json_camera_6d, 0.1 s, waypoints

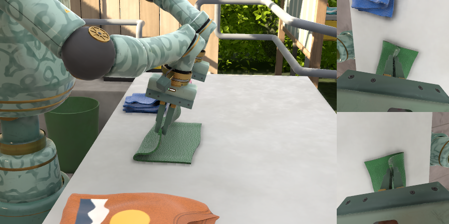R -16 38 1082, -25 91 34, -96 -27 1, 7. L 28 -38 1283, -27 90 34, 96 29 -2, 3. Base. Camera 1269, 0 -94 -33
{"right": {"position": [-0.016, 0.038, 1.082], "rotation": [-0.107, 0.325, -0.940, -0.962, -0.273, 0.015], "gripper": 0.007}, "left": {"position": [0.028, -0.038, 1.283], "rotation": [0.113, -0.321, 0.940, 0.956, 0.292, -0.015], "gripper": 0.003}, "base": [0.000, 0.000, 0.000]}

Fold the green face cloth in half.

{"right": {"position": [0.001, 0.061, 1.085], "rotation": [-0.107, 0.327, -0.939, -0.956, -0.295, 0.006], "gripper": 0.008}, "left": {"position": [0.049, -0.013, 1.289], "rotation": [0.113, -0.325, 0.939, 0.949, 0.314, -0.006], "gripper": 0.001}, "base": [0.000, 0.000, 0.000]}
